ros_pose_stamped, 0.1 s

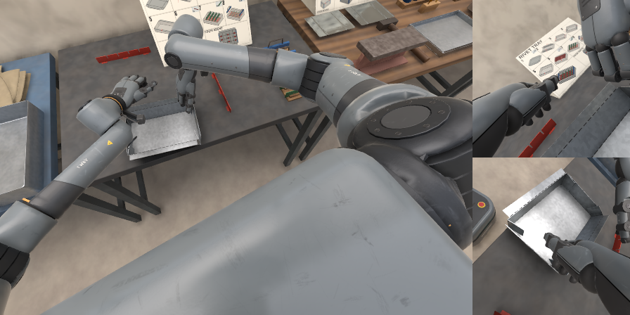R 591 -175 896, -3 -50 -87, 20 85 -49, 0, tips 67 95 79, 27 81 104, 6 85 111, -16 79 105. L 675 9 893, 31 -20 -93, -79 49 -37, 0, tips 67 -95 79, 27 -81 105, 6 -85 111, -16 -79 105. Base. Camera 102 -30 1458, 36 -21 -91, -50 -87 0
right_pose: {position: {x: 0.5913, y: -0.1749, z: 0.8958}, orientation: {x: 0.100, y: 0.961, z: -0.257, w: 0.009}}
right_gripper: {position: 0.0000}
right_thumb: {thumb_x: 0.0666, thumb_y: 0.0955, thumb_z: 0.0791}
right_index: {index_x: 0.0273, index_y: 0.0811, index_z: 0.1042}
right_middle: {middle_x: 0.0056, middle_y: 0.0852, middle_z: 0.1112}
right_ring: {ring_x: -0.0158, ring_y: 0.0790, ring_z: 0.1052}
left_pose: {position: {x: 0.6753, y: 0.0095, z: 0.8934}, orientation: {x: -0.477, y: 0.858, z: -0.165, w: 0.090}}
left_gripper: {position: 0.0000}
left_thumb: {thumb_x: 0.0670, thumb_y: -0.0949, thumb_z: 0.0794}
left_index: {index_x: 0.0272, index_y: -0.0811, index_z: 0.1049}
left_middle: {middle_x: 0.0056, middle_y: -0.0847, middle_z: 0.1106}
left_ring: {ring_x: -0.0158, ring_y: -0.0792, ring_z: 0.1051}
base: {forward: 0.0000, left: 0.0000, turn_left: 0.000}

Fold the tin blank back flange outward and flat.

right_pose: {position: {x: 0.5913, y: -0.1750, z: 0.8954}, orientation: {x: 0.100, y: 0.961, z: -0.257, w: 0.009}}
right_thumb: {thumb_x: 0.0662, thumb_y: 0.0957, thumb_z: 0.0792}
right_index: {index_x: 0.0270, index_y: 0.0812, index_z: 0.1050}
right_middle: {middle_x: 0.0056, middle_y: 0.0847, middle_z: 0.1113}
right_ring: {ring_x: -0.0162, ring_y: 0.0790, ring_z: 0.1052}
left_pose: {position: {x: 0.6724, y: 0.0101, z: 0.8942}, orientation: {x: -0.477, y: 0.858, z: -0.164, w: 0.090}}
left_thumb: {thumb_x: 0.0672, thumb_y: -0.0947, thumb_z: 0.0794}
left_index: {index_x: 0.0272, index_y: -0.0811, index_z: 0.1046}
left_ring: {ring_x: -0.0161, ring_y: -0.0792, ring_z: 0.1050}
base: {forward: 0.0001, left: 0.0000, turn_left: 0.000}
